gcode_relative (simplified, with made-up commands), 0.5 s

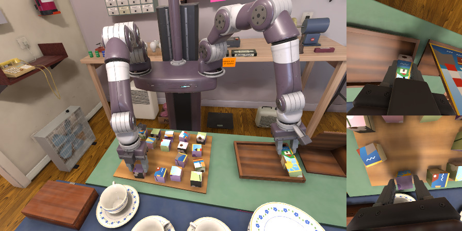R 521 -63 812, 0 0 -100, -7 100 0, 49. L 363 487 816, -1 21 -98, -7 98 21, 38. Base. Camera 895 202 1357, -78 -22 -59, -20 98 -9

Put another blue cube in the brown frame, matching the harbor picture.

T1 G91 G1 X0.3 Y-0.1 Z0.0 A0.0 B0.0 C0.0 S0.1
T2 G91 G1 X0.1 Y-0.2 Z1.1 A0.0 B0.0 C0.0 S0.3
